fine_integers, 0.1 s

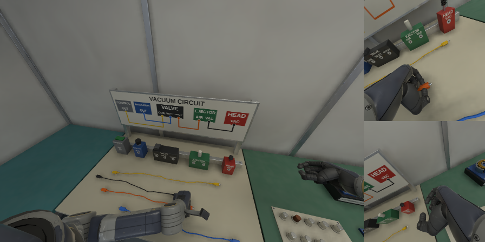R 468 -344 275, 25 78 -57, 83 -48 -28, 14, tips 17 27 106, 17 67 108, 6 44 74, -10 40 66, -21 39 60. L 357 35 14, -3 -19 -98, -99 -10 5, 0, tips 17 -36 105, 19 -56 107, 6 -45 63, -10 -42 56, -22 -41 52. Base. Camera 119 18 682, 80 17 -57, 21 -98 0
46814,-34410,27484,-20787,-10159,-8413,1396,1700,2653,10605,1720,6741,10795,606,4357,7403,-972,3993,6602,-2149,3922,5954,35660,3543,1394,22058,-19901,1611,0,1743,-3613,10481,1876,-5628,10675,629,-4460,6266,-1007,-4186,5636,-2163,-4083,5175,0,0,0

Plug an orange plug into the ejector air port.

46800,-34424,27485,-20792,-10164,-8412,1386,1702,2632,10614,1721,6710,10715,603,4335,7387,-974,3995,6611,-2134,3922,5962,36739,3538,3508,22952,-16684,1646,0,2072,-5474,9322,2278,-3886,9567,631,-4437,6274,-998,-4330,5567,-2112,-4057,5186,-17,0,0
